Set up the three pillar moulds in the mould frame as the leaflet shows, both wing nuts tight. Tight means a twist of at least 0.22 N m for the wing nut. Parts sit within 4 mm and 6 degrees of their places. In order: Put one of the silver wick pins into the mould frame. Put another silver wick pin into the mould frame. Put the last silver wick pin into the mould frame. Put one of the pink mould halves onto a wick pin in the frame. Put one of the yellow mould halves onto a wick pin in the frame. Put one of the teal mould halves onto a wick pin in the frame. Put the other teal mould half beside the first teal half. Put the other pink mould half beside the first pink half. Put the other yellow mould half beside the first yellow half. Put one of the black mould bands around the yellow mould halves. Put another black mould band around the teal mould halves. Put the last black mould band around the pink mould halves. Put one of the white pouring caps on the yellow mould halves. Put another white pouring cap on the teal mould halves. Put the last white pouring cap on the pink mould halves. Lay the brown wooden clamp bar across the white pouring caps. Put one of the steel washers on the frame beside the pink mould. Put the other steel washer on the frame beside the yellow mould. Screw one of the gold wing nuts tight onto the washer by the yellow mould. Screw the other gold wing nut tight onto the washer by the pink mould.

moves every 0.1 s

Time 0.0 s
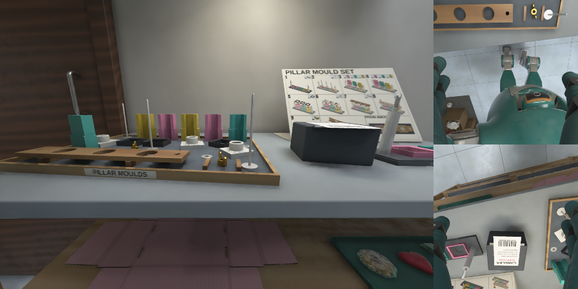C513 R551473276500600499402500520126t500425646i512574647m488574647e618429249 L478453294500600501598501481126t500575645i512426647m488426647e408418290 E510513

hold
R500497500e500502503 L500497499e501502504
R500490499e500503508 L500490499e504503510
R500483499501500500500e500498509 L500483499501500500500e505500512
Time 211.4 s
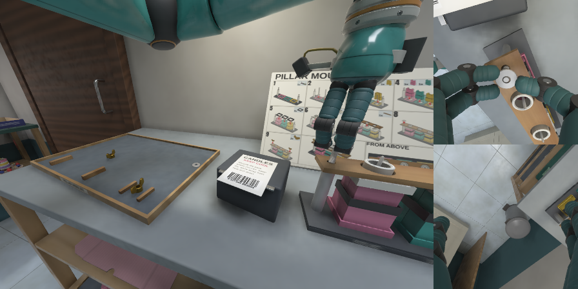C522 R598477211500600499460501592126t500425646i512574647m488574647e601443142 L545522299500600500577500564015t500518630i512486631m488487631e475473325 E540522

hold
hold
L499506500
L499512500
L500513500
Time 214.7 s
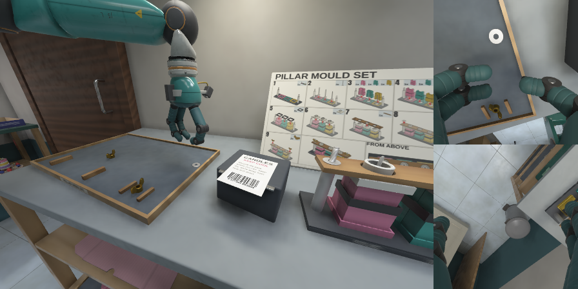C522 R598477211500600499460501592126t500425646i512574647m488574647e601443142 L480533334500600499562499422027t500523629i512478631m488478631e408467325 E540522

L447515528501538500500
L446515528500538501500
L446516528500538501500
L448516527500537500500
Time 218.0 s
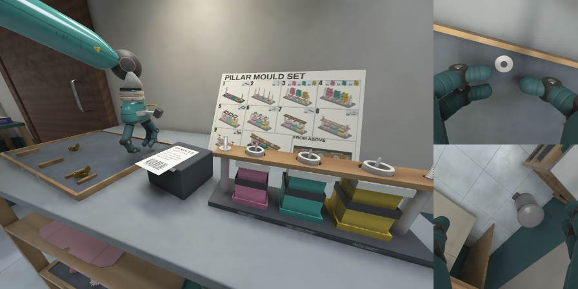C522 R598477211500600499460501592126t500425646i512574647m488574647e601443142 L442546355500600500476500403027t500523629i512478631m488478631e390456312 E540522

hold
L503507501
L505514501
L503517501
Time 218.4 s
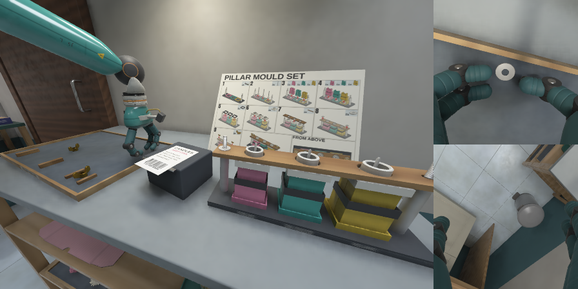C522 R598477211500600499460501592126t500425646i512574647m488574647e601443142 L444550355500600500476500403027t500523629i512478631m488478631e391458313 E540522

L501515500
L500509500
hold
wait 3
L499500500
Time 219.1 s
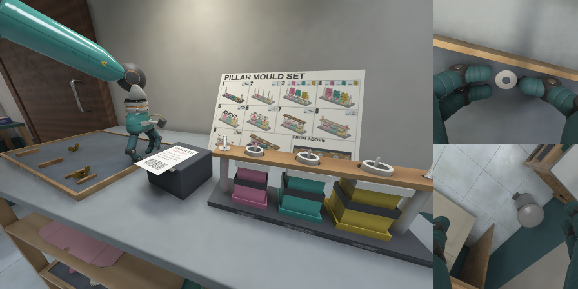C522 R598477211500600499460501592126t500425646i512574647m488574647e601443142 L444553355500600500476500403027t500523629i512478631m488478631e392461314 E540522

hold
hold
hold
Lt500495500i500505500m500505500
hold
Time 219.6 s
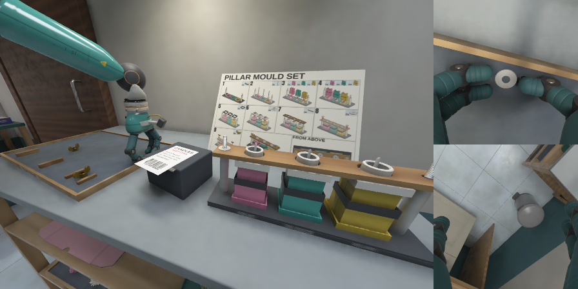C522 R598477211500600499460501592126t500425646i512574647m488574647e601443142 L443553355500600500476500403023t500520629i512480631m488480631e392461314 E540522

Li500505500m500505500
Lt500497500i500505500m500505500
Li500505500m500505500
Lt500497500i500505500m500505500
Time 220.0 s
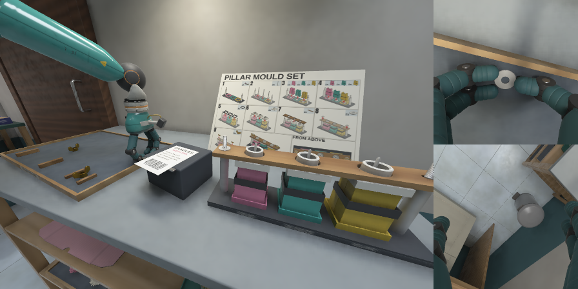C522 R598477211500600499460501592126t500425646i512574647m488574647e601443142 L443553355500600500476500403015t500517630i512485631m488485631e391461314 E540522

Lt500501499i500501499m500501499
L500502500t500499498i500502498m500502498
Lt500498498i500502498m500502498
Lt500496498i500503499m500503499
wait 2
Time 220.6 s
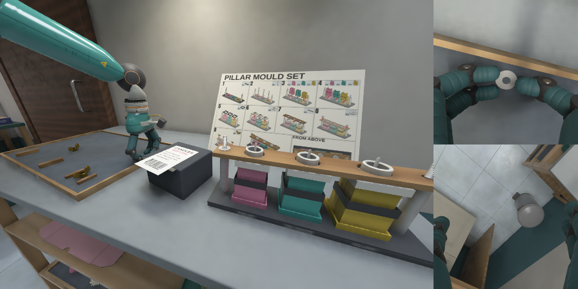C522 R598477211500600499460501592126t500425646i512574647m488574647e601443142 L443553355500600500476500403015t500518629i512486631m488486631e392461314 E540522

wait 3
L500502499
hold
hold
L500495500
L501488500500501500500
L506475499
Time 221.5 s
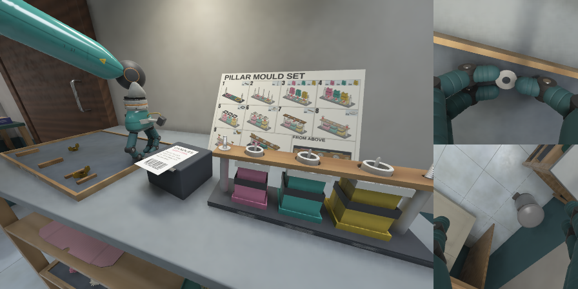C522 R598477211500600499460501592126t500425646i512574647m488574647e601443142 L444551355500600500476500403015t500518629i512486631m488486631e391459313 E540522

L513466497
L528462494500501500500
L542464491
L553471488499501500500
